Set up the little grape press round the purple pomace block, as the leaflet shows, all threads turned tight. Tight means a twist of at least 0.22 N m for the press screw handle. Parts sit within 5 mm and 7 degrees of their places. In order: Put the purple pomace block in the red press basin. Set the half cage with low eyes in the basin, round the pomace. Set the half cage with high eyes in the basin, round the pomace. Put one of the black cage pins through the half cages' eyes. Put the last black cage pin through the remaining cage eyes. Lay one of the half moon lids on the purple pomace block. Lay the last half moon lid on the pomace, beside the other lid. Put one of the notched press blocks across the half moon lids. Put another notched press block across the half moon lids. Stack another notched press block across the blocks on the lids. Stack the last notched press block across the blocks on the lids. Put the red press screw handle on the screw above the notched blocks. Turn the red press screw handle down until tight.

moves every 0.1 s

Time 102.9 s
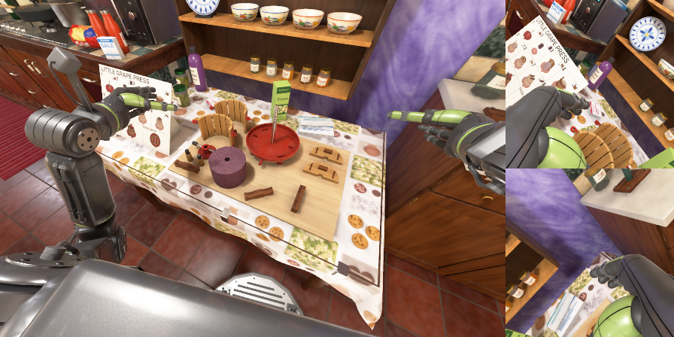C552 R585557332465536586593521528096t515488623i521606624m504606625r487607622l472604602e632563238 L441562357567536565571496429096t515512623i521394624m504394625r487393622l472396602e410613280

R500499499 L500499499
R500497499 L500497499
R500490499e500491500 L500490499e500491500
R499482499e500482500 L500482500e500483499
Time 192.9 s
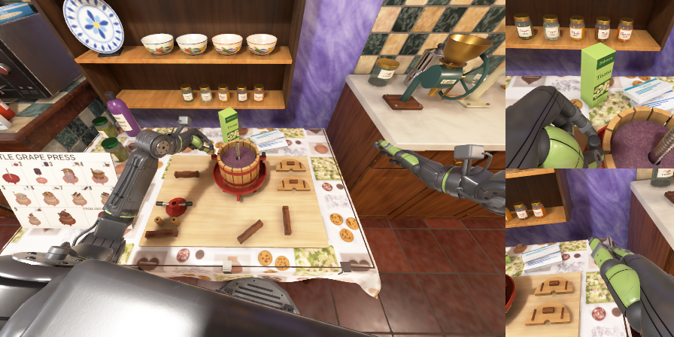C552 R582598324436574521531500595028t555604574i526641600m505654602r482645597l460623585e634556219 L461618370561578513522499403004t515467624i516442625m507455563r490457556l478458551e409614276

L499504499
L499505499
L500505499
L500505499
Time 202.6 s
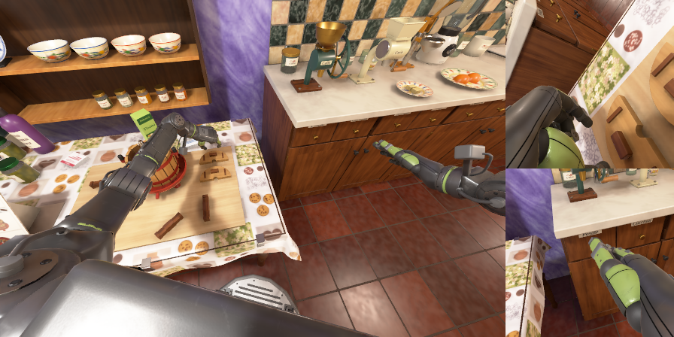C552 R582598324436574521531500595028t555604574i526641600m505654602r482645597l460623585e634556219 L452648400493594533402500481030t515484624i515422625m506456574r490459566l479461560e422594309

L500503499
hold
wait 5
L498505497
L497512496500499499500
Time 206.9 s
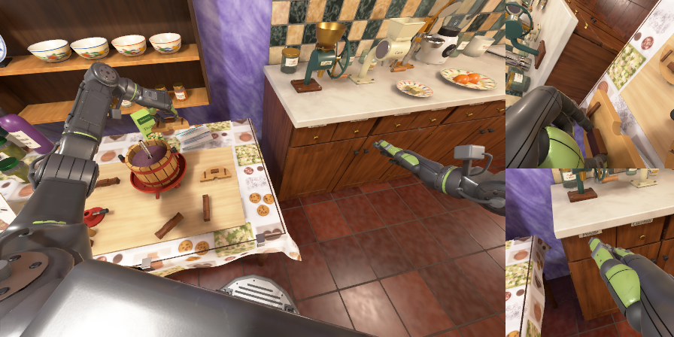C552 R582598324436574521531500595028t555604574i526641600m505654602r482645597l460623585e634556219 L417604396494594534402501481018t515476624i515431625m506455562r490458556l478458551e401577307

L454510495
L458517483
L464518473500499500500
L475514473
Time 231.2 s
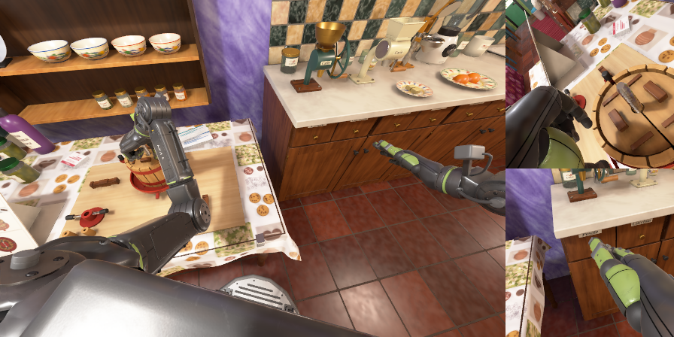C552 R582598324436574521531500595028t555604574i526641600m505654602r482645597l460623585e633556219 L409614354494600505600506505027t515483625i515424625m507457575r490460566l479461559e458614296

L521513475514510504500e491535446
L520517473514511503500e486531440
L519520470514511503500e480527432
L517525466513511502500e480521421
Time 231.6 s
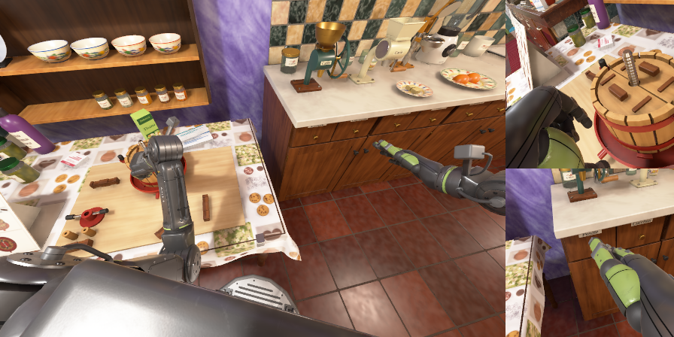C552 R582598324436574521531500595028t555604574i526641600m505654602r482645597l460623585e634556219 L419621343490596528599513491028t515483625i515424625m507457575r490460566l479461560e453628269

L514530462512513501500e475512412
L508533459511514499500e458500406
L503534459509515497500e443484407
L498532462508516495500e449471415
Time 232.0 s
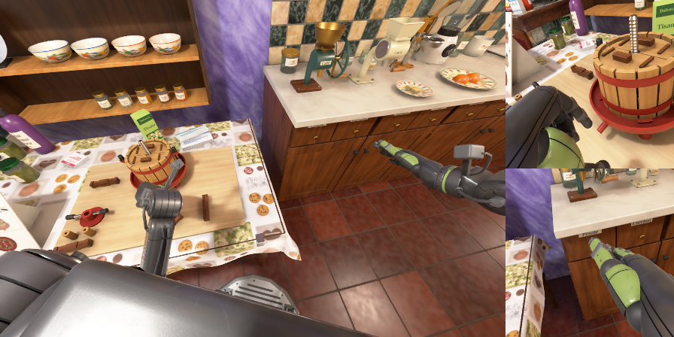C552 R582598325436574521531500595028t555604574i526641600m505654602r482645597l460623585e633556220 L423634328498589545595516473028t515483625i515424625m507457575r490460566l479461560e435628231

L494529466506516493500e461463424
L492525470505516492500e466458438
L490521474505515492500e467455450
L489520477504515491500
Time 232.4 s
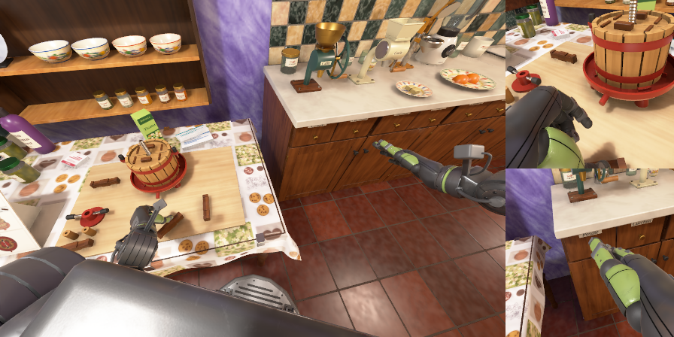C551 R582598325436574521531500595028t555604574i526641600m505654602r482645597l460623585e634556220 L422645315519584550588509452028t515483625i515423625m507457575r490460566l479461560e420611204

L489517480504514490500
L491513486503510492500
L494509491502506494500
L497505496501504497500
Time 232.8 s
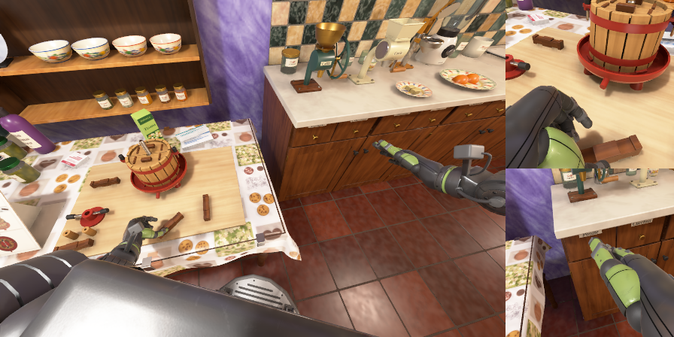C551 R582598325436574521531500595028t555604574i526641600m505654602r482645597l460623585e634556220 L419651308537579549580501439028t515483625i515423625m507457575r490460566l479461560e410597196

hold
hold
hold
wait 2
L500500502
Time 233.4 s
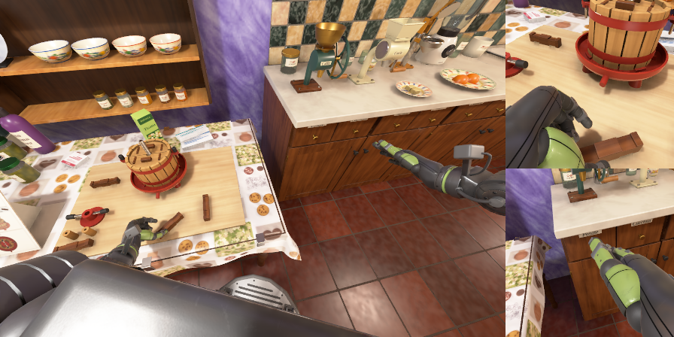C551 R582598325436574521531500595028t555604574i526641600m505654602r482645597l460623585e634556220 L419651308538579549578500438028t515483625i515423625m507457575r490460566l479461560e409596196

hold
hold
hold
Lt500494500i501504501
hold
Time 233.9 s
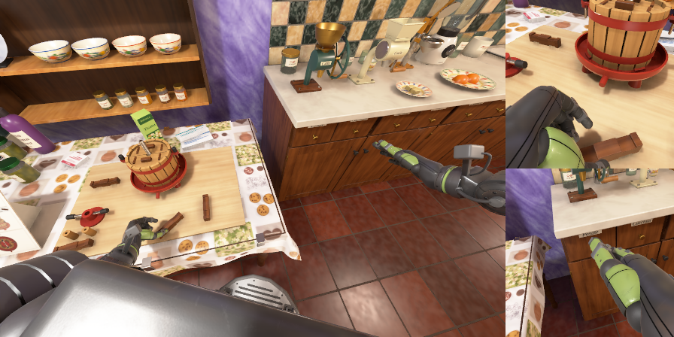C551 R582598325436574521531500595028t555604574i526641600m505654602r482645597l460623585e634556220 L419651308538579549579500438024t515480625i515425626m507457575r490460566l479461560e409596196

Li500505500
Lt500497499i500504499m500500499
Lt500491498i501510498m500500498r500500498l500500499
Lt500497499i500504499m500500499r500500499l500501500
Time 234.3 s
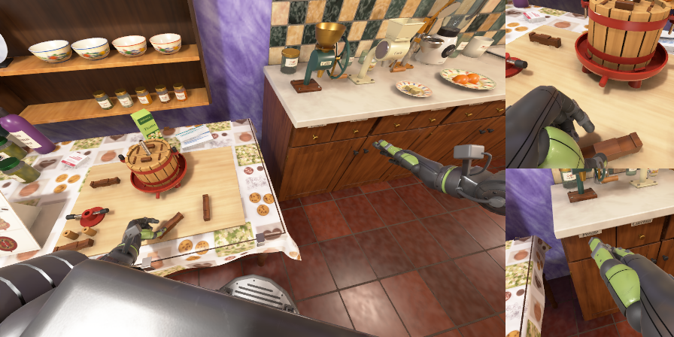C551 R582598325436574521531500595028t555604574i526641600m505654602r482645597l460623585e634556220 L419651308538579549578500438012t515473623i516433624m507457573r490460565l478461559e409596196

L500503501t501492499i501508499m500500498r500500498l500500498
L501510502499500500500t499504501i499496501m500500501r500500501l501500501
L501514502
L500515502t499506501
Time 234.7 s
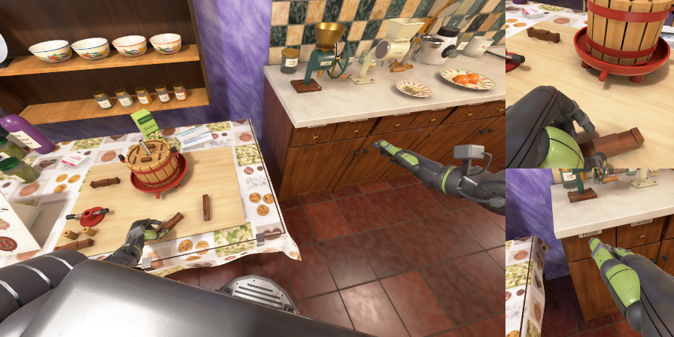C552 R582598325436574521531500595028t555604574i526641600m505654602r482645597l460623585e634556220 L419656309538579548579500438015t515474624i515431625m507457574r490460566l479461560e410598197

L500514501
L500512501
L500508500
hold
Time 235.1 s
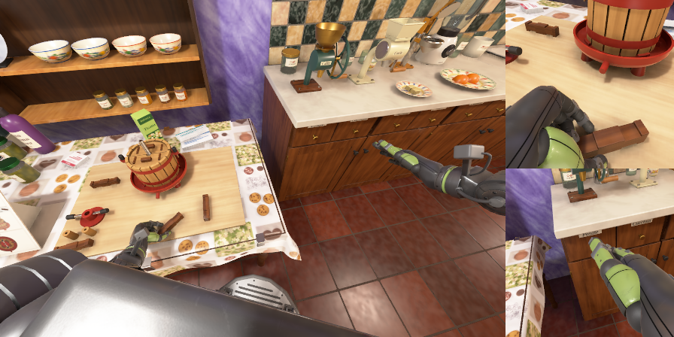C552 R582598325436574521531500595028t555604574i526641600m505654602r482645597l460623585e634556220 L419660309538579548578500438017t515476624i515430625m507457574r490460566l479461560e412601198

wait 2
Lt500495500i500505500
hold
Lt500495500i500505500
Lt500496500i500505500
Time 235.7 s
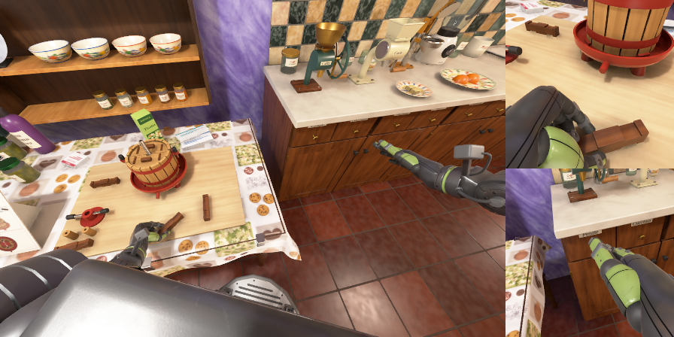C551 R582598325436574521531500595028t555604574i526641600m505654602r482645597l460623585e634556220 L419660309538579548578500438011t515472624i515435625m507457574r490460566l479461560e412601198

Lt500496500i500505500
Lt500501500i500501500
Lt501494498i501507498m500500499r500500499l500500499
Lt501488496i502513495m500500497r500500497l500500497
Lt502482494i503517494
